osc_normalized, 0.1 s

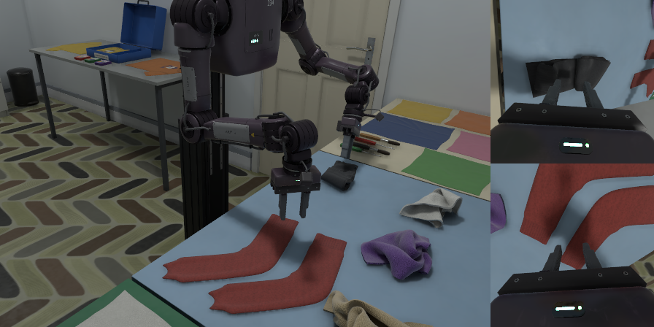R 450 -287 873, 0 0 -100, -66 -75 0, 41. L 384 173 848, 13 -45 -89, 13 -88 46, 44. Base. Camera 855 -1029 1425, -54 72 -45, 79 61 2

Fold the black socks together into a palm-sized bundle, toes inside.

[0.000, 0.000, 0.000, 0.000, 0.000, 0.000, 0.25, -0.005, 0.038, 0.003, 0.079, 0.022, 0.014, 0.20, 0.000, 0.000, 0.000]
